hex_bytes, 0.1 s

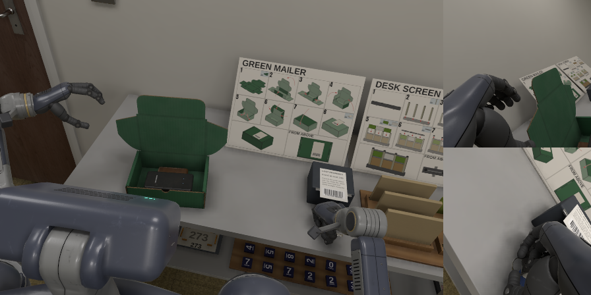R 330 822 557, 10 99 3, -23 -1 97, 10, tips 18 29 106, 18 64 107, 6 44 69, -10 40 61, -21 40 55. L -307 582 741, 77 63 12, -51 71 -49, 62, tips 15 -8 124, 21 -85 125, 4 -85 125, -12 -87 122, -28 -88 109. Base. Camera 1568, 4 68 73, 100 -6 0

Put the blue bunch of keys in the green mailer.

7FC8067F9800800800FFF800800800800800800800800800800800800800800800800800800800800800596800800800800800800800800800800800800800800800800800800
